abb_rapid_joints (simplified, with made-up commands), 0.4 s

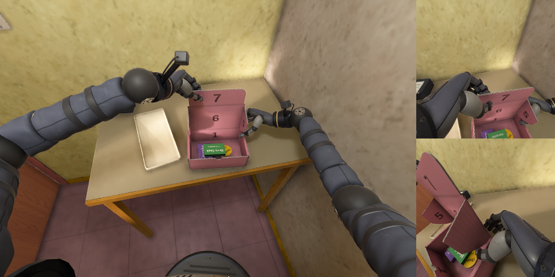R joints 40 19 -27 55 95 -66 -12, 610 -82 884, -37 76 -53, 90 43 0, 52, tips 15 13 124, 21 80 125, 4 81 125, -13 81 122, -28 83 110. L joints 63 43 -66 114 37 -61 97, 589 62 1059, 20 -61 -77, -97 -23 -6, 13, tips 15 -33 124, 21 -61 125, 4 -62 125, -12 -64 121, -27 -65 109. Torso joints 739. Base. Head 3 52. Camera 125 5 1442, 61 4 -79, 6 -100 0
T_ROB_R: MoveAbsJ [39.6,19.2,-27.2,55.1,94.6,-65.7,-11.9], v10, fine, tool0;
T_ROB_R: g_MoveTo 52.0;
T_ROB_R: Set_thumb [15.4,13.4,123.9];
T_ROB_R: Set_index [21.2,80.2,125.0];
T_ROB_R: Set_middle [4.1,80.6,125.0];
T_ROB_R: Set_ring [-12.7,80.8,121.7];
T_ROB_R: Set_little [-27.8,83.3,109.6];
T_ROB_L: MoveAbsJ [63.2,42.5,-65.5,113.7,37.0,-61.1,97.3], v10, fine, tool0;
T_ROB_L: g_MoveTo 13.2;
T_ROB_L: Set_thumb [15.0,-33.5,123.6];
T_ROB_L: Set_index [20.8,-61.4,125.2];
T_ROB_L: Set_middle [4.2,-61.9,125.3];
T_ROB_L: Set_ring [-12.2,-63.6,121.1];
T_ROB_L: Set_little [-27.1,-65.1,108.9];
Set_torso [738.7];
Set_base [0.0,0.0,0.0];
Set_head [3.5,52.5];

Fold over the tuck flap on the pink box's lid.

T_ROB_R: MoveAbsJ [39.6,18.7,-27.3,53.8,94.6,-65.5,-13.1], v20, fine, tool0;
T_ROB_R: g_MoveTo 51.8;
T_ROB_R: Set_thumb [14.5,13.6,124.0];
T_ROB_R: Set_index [21.1,80.2,125.0];
T_ROB_R: Set_middle [4.2,80.7,125.0];
T_ROB_R: Set_ring [-12.7,81.0,121.7];
T_ROB_R: Set_little [-27.8,83.3,109.7];
T_ROB_L: MoveAbsJ [67.5,35.4,-68.3,110.3,36.0,-68.0,96.9], v100, fine, tool0;
T_ROB_L: g_MoveTo 17.7;
T_ROB_L: Set_thumb [15.0,-30.5,124.7];
T_ROB_L: Set_index [20.8,-63.4,125.2];
T_ROB_L: Set_middle [4.2,-62.5,125.9];
T_ROB_L: Set_ring [-12.3,-63.6,121.2];
T_ROB_L: Set_little [-27.2,-65.0,108.9];
Set_base [-0.1,0.0,0.0];
